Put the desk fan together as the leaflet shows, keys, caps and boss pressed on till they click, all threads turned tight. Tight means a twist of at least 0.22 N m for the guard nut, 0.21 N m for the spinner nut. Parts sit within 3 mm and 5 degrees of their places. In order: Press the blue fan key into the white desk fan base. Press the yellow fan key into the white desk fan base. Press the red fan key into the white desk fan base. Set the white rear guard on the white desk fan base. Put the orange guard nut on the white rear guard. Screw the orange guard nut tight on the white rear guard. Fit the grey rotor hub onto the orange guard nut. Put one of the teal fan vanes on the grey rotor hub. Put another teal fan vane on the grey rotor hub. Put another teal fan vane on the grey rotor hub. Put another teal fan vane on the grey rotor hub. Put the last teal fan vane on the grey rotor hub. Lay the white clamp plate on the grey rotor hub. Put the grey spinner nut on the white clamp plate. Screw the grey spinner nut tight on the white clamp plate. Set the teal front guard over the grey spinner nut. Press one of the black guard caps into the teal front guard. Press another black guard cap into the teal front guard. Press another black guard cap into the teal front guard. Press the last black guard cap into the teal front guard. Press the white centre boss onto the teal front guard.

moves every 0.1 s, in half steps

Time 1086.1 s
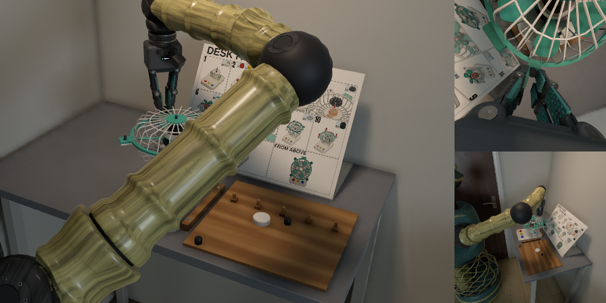C529 R467635558500600500405500469015e530575456

R499494498
hold
hold
R499494498500500500510
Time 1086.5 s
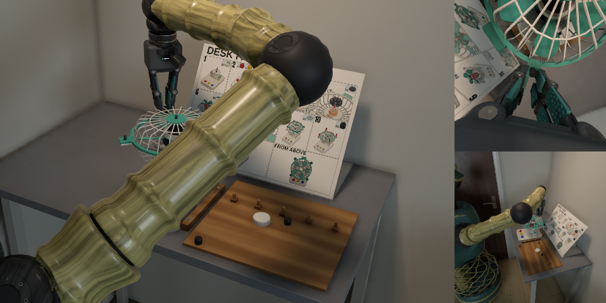C529 R467635558500600500405500469015e530575456

R499494498500500500508
hold
R500500500
R500490500
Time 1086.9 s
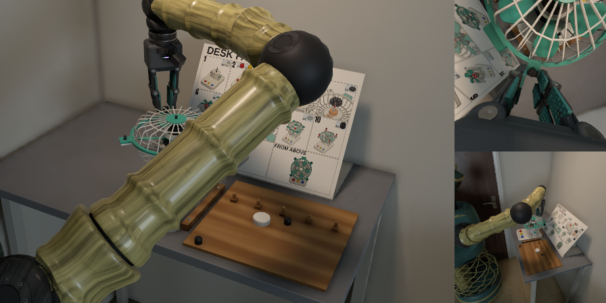C529 R467635558500600500405500469023e530574455

R500470500
R500452496500498500500e495488496
R501444488500494500500e499486489
R509454466500484500519e513492470
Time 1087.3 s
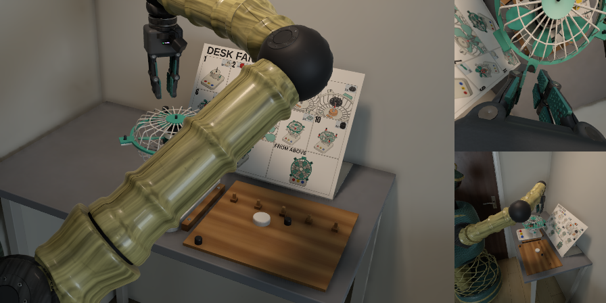C529 R468624556500600500406500465023e529572454

R517474430500466500500e539506445
R523490404500454500500e554520428
R524496396500450500500e556526422
R523498395497450499500e553530422
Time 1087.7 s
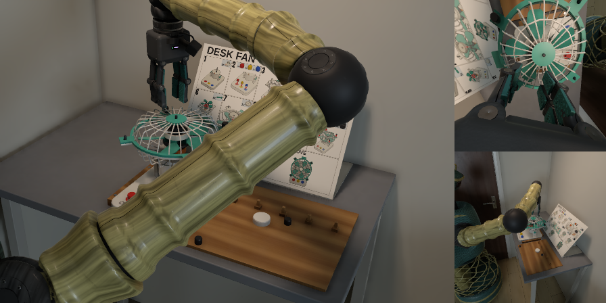C529 R473622535500600501423501436042e540575439

R521496396497450499500e552532423
R524496396498450501500e549536422
R524496396498450501500e545538419
R523498395497450499500e542542421
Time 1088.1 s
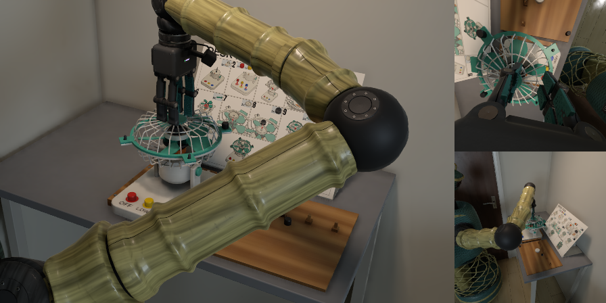C529 R479622513500600501452501412042e551583422

R523500395497448499500e537546421
R523512399497448499500e536554424
R522534405498450501500
R521552412496450502500
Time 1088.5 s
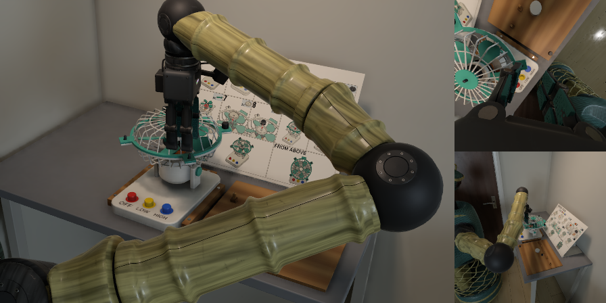C529 R484627492500600502488502401042e559595404

R523562415496450500500
R520570423497450499500
R515578435497452499500
R509578454498464501500
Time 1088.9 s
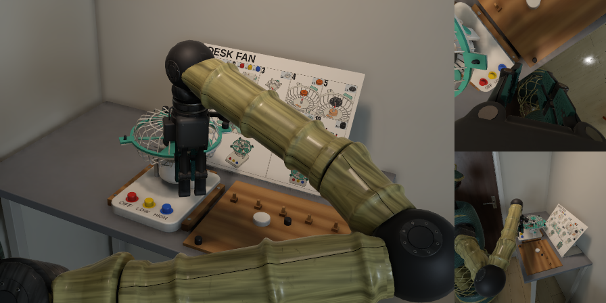C529 R488643476500600500524500403042e565610389

R504572478498480501500
R501566493
R499562498
R499558498
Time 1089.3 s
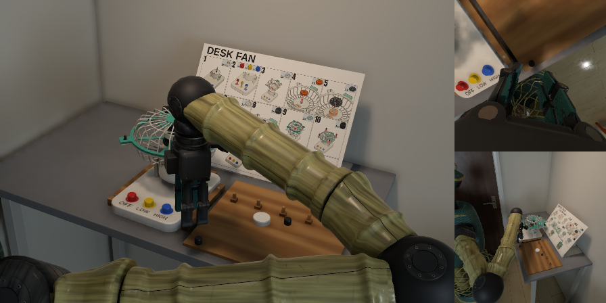C529 R489657474500600499530500405042e566618385

R500552500
R498536501502500499500
R497516499
hold
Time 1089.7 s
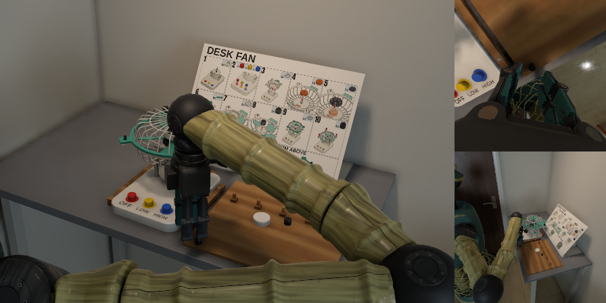C529 R489664474500600500530500405042e567620384

hold
hold
R501512502500500500484
R501522502
R500524500
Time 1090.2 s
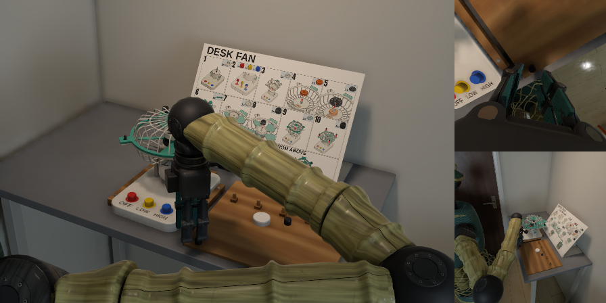C529 R489666475500600500530500404028e567621384

R498522501
R498520501e503514501
R498516501
R500510500
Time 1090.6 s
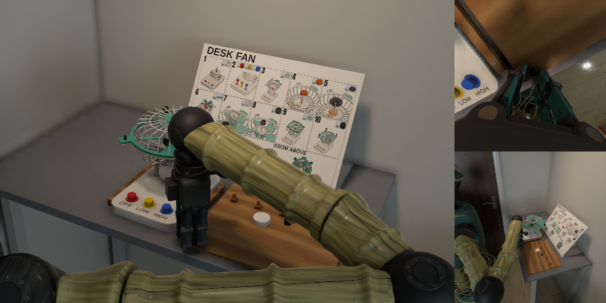C529 R489670475500600500530500404026e567623384

hold
hold
R497498499500500500481
hold
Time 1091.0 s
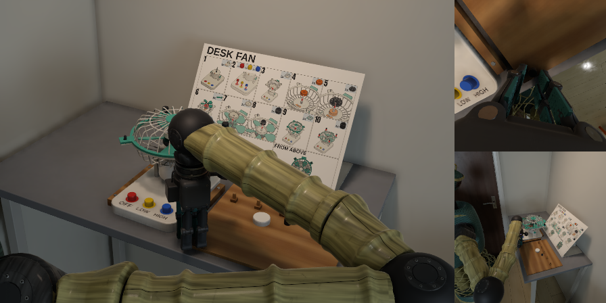C529 R489671475500600500530500404024e567623384

R500500500
hold
hold
hold
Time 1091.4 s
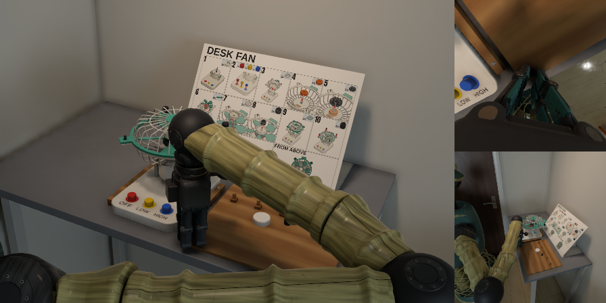C529 R489671475500600500530500404015e567623384

R498478501
R498454501
R498440501
R500438500
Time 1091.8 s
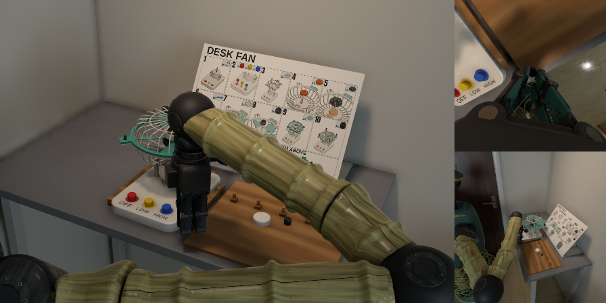C529 R489663475500600500530500405015e567621385

R500438500
R498438501
R496436502
R496432505
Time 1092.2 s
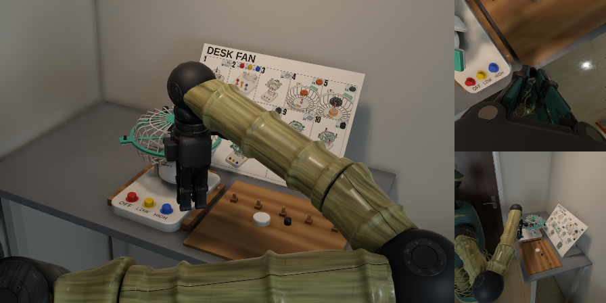C529 R489647475500600500530500405015e566616386

R483426518
R466420534e487438557
R448428551
R437442561500498500500
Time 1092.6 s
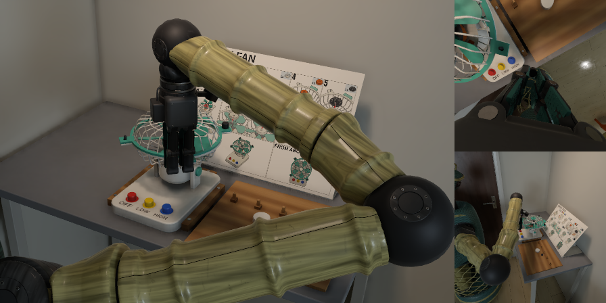C529 R480631483500600500530500405015e563603397

R431448566
R429452567
R427460571e457436589
R423472573e454446593
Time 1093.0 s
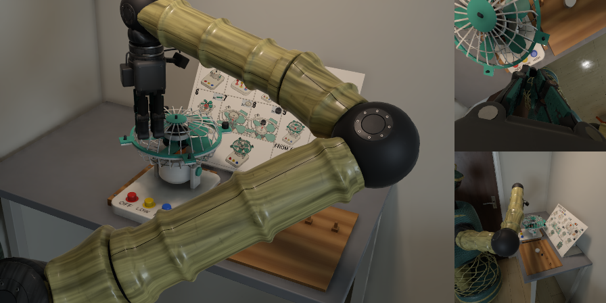C529 R465621498500600500530500405015e554586416

R422486575e452452592
R424498575501498502500e450458588
R429512570e451470583
R437526561e459482572
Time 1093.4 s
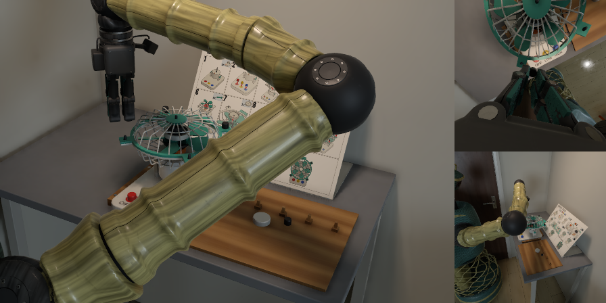C529 R450621511500600499531499405015e542576436

R462540539e478498548
R485544515e498512522
R498530501
hold
